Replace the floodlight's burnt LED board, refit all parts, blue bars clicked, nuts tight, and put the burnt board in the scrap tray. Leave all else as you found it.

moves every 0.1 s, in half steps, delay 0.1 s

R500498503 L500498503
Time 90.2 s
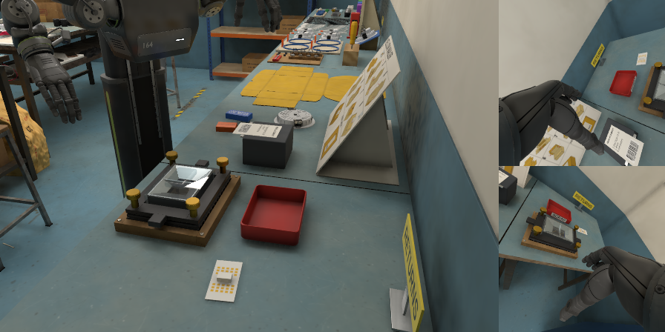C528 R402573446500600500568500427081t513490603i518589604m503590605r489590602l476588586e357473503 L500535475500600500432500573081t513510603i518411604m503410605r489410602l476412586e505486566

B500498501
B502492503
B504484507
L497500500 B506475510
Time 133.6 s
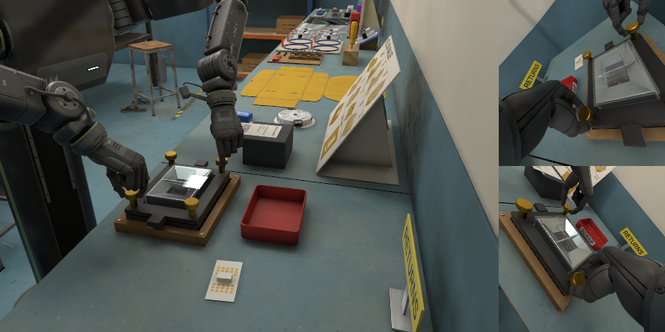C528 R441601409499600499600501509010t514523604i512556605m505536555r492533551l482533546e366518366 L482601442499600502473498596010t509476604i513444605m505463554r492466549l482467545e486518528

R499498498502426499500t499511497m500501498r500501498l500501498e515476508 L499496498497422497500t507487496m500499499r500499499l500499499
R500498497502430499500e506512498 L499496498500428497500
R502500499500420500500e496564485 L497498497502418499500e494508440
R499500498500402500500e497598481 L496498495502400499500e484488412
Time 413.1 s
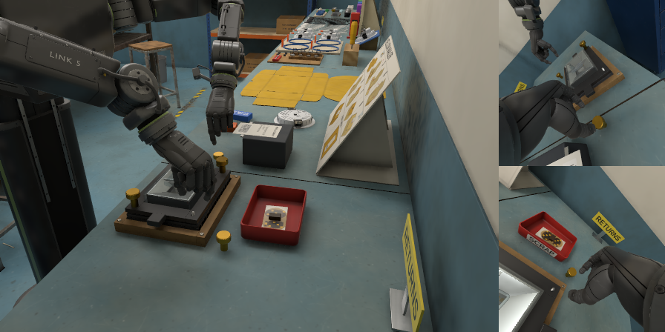C528 R476594393497600500597503477021t513516605i513563606m505537562r492534555l482533549e390518373 L477602471500600500508500600021t513484605i513437606m506464562r491466555l482467550e481528562

R564540467501420494500 L497516500500484500500
R540556480499428493500
R516552492501448494500
R505538496501468494500
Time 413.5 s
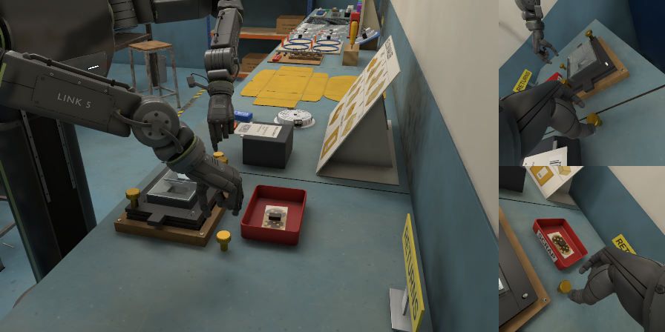C528 R485602389499600499598501519021t513516605i513563606m505537562r492534556l482532550e394529374 L477604471500600500501500600021t513484605i513437606m506464562r491466556l482467550e481529562

R499518498500486497500
hold
R497502503500498500500
hold
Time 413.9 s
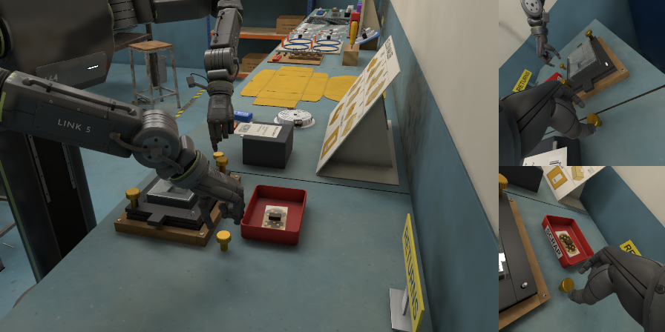C528 R485604389500600500597500525021t513516605i513563606m505537562r492534556l482532550e394532373 L477604471500600500501500600021t513484605i513437606m506464562r491466556l482467550e481529562

hold
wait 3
L496498498
R497498500
hold
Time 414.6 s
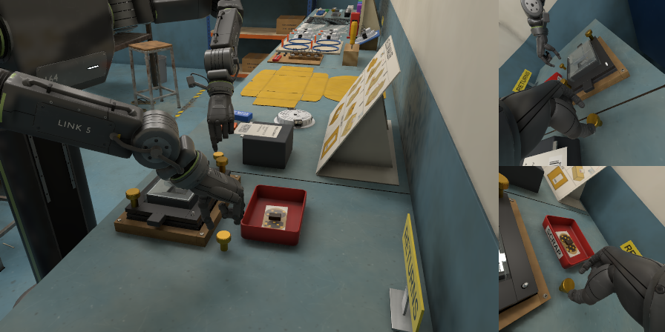C528 R485604389500600500597500526021t513516605i513563606m505537562r492534556l482532550e394532373 L477604471500600500501500600021t513484605i513437606m506464562r491466556l482467550e481529562

hold
hold
R496516501 L503516500
R494532502 L510532499
R494540502 L510540499
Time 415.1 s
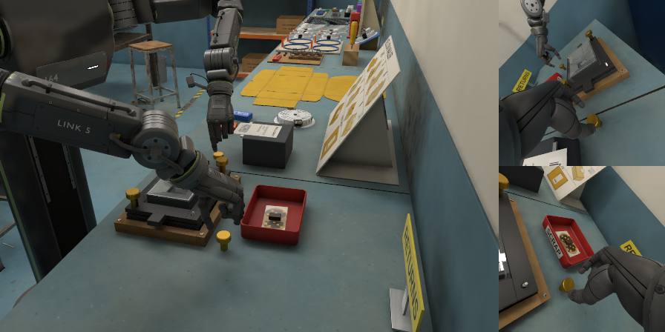C528 R485604389500600500597500526021t513516605i513563606m505537562r492534556l482532550e394533373 L477604471500600500501500600021t513484605i513437606m506464562r491466556l482467550e482530562

R496536501 L506536501
R498524501 L500526500
R497514503 L498514501
L497506500
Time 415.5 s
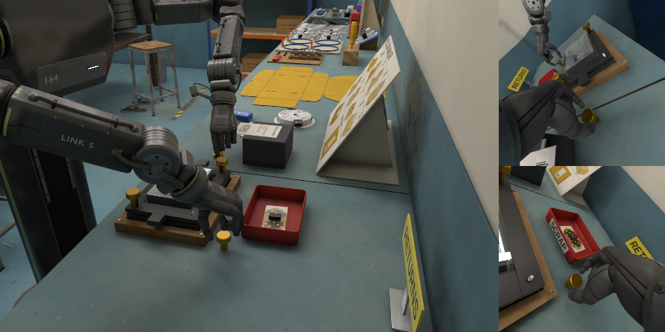C528 R485611389500600500597500526021t513516605i513563606m505537562r492534556l482532550e395536374 L479611470500600500501500600021t513484605i513437606m506464562r491466556l482467550e482533560

hold
hold
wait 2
R498500501t500506500i500493500 L498500501t500494500i500507500
hold
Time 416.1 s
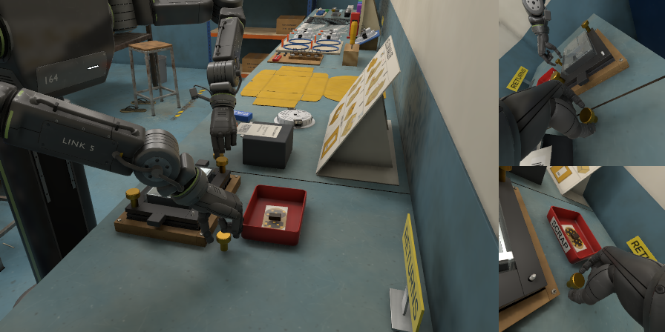C528 R485612389500600500597500526021t513516605i513563606m505537562r492534556l482532550e395537374 L479612470500600500501500600021t513484605i513437606m506464562r491466556l482467550e483533560

Rt500506500i500492500 Lt500494500i500508500
R498500501t500505500i501492500 Lt500495500i500508500
Rt500501500i500496499 Lt500498499i500504499
Rt500507498i501491497r500500499 Lt500492498i501508497m500500499r500500499l500500499
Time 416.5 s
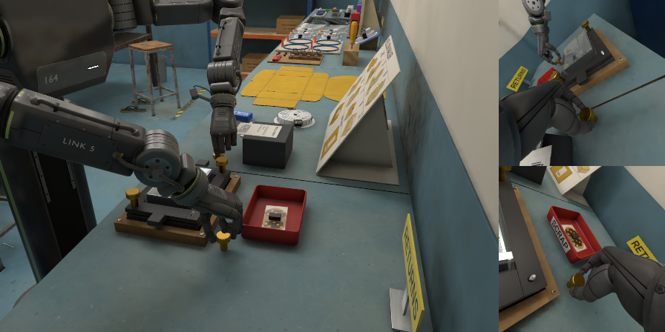C528 R485612389500600500597500526012t513521605i513556607m505537562r492534556l482532550e395537374 L479612470500600500501500600013t513479605i512445607m506464562r491466556l482467550e483533560

Rt501513496i502487495m500500497r500500497l500500498 Lt501486496i502513495m500500497r500500497l501500498
Rt501517495i502484495l501500498 Lt501483495i502515495
Ri502485495l501500498 Lm500500497l501500498
R498494501500496500500m500500497r500500498l501500498 L496494501500496500500m500500497r500500498l501500498
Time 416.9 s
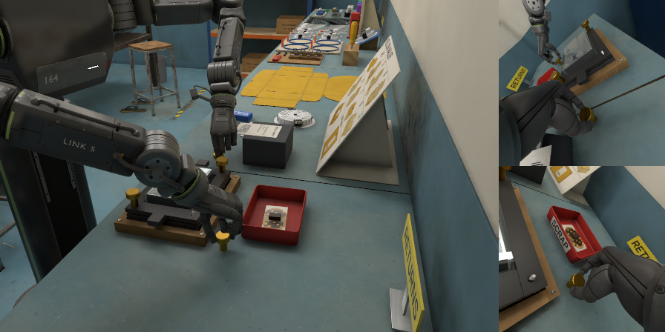C528 R485612389500600500597500526011t513522604i513554605m505537560r492534553l483532548e395537374 L479612470500600500501500600011t513478604i513446605m506463560r492467553l482467548e483533560

R497472500500478500500r500500498 L496474501500480500500i502516495r500500498
R497448500500456500500m500500497r500500498l500500498 L496448501500458500500m500500497r500500498l500500498
R496428501500432500500e501516502 L497428500502436499500
R494420505500416500500m500500498r500500498l500500498e516512510 L495422497500418500500i503516495m500500497r500500498l500500498e499496506
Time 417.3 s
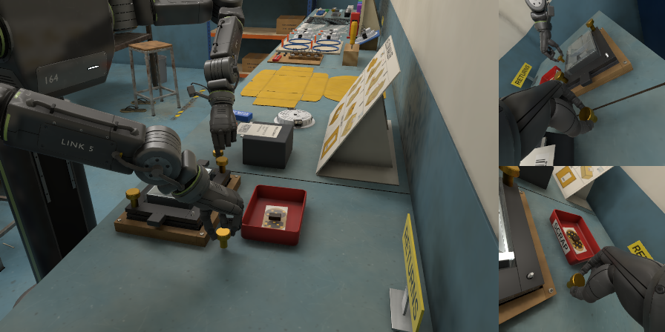C528 R485609389500600500594501535011t512522604i513554605m505537557r492534551l483533546e394538373 L479609470500600500492500600011t513478604i512446606m506463557r492467551l483467546e482534562

R483426514502408499500e523506515 L485428489500410500500
R472436526502406499500m500500498r500500498l500501499e527502517 L471438477499406498500
R455458537502406499500e523502515 L455456465499404498500m500499499r500499498l500499499e534490391
R445476546500406500500e522504513 L442476455499404498500e536468337
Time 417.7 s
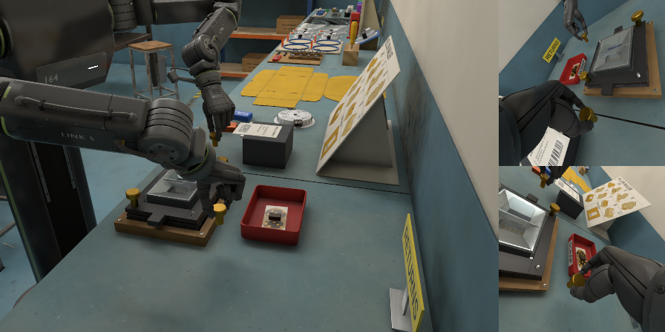C528 R483596391500600500566500575011t512522604i513554605m505537555r492534549l482533544e396539375 L477597469499600501446499584011t513478604i513446606m506463554r492467549l482467544e483533560

R440490550500406500500m500501498r500501499l500501499e520502515 L434490449500406500500e518394287
R442496549501412502500e523490515 L432496450500406500500e477342254
R454500536500434503500e522484513 L436498454503404497500e435334250
R468500524500458503500e517484512 L440496459503402497500e402368277
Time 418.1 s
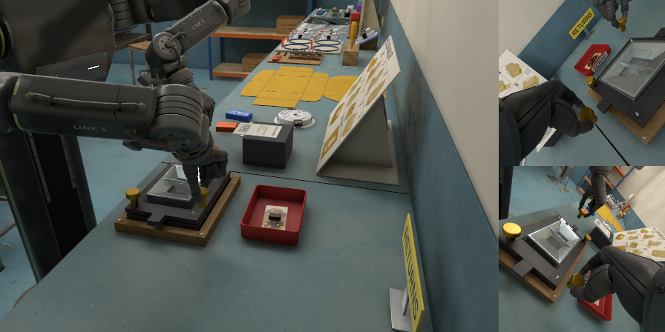C528 R473594399501600500513499599011t512522604i513554605m505538552r492534548l482534543e400538377 L465594460498600499408499538012t512478604i513445606m506462553r492466548l482466544e483513519

Rt502516495r499501499l500501499 L440496459503404497500e393412313
L441498458502410499500e400448352
L455500467502432499500e424474399
L471500480500458500500e453488443
